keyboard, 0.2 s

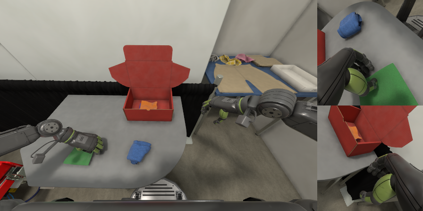R 236 396 289, -5 100 8, -58 -9 81, 50, tips 15 14 125, 21 79 125, 4 79 125, -13 80 122, -28 81 110. L -336 564 187, -10 99 -1, -99 -10 3, 21, tips 16 -32 122, 21 -67 124, 4 -69 124, -12 -67 122, -27 -69 109. Base. Head 0 48. Camera 1359, 0 74 67, 100 0 0

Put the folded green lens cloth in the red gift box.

R> x1 L> a2 s1 j1 x13 thumb 1 -2 0 index 1 2 0 middle 0 2 0 ring 0 2 0 little 0 2 0
